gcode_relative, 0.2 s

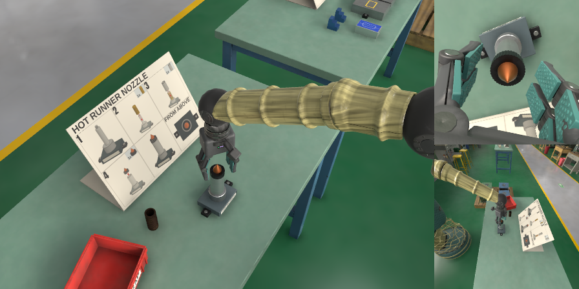R 780 -444 160, 0 -2 -100, 82 57 -1, 66. Camera 591 240 1067, 18 -63 -75, -96 -27 0

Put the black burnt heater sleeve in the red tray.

G91 G1 X0.1 Y0.0 Z1.2 A0.4 B0.3 C23.8 S66.3
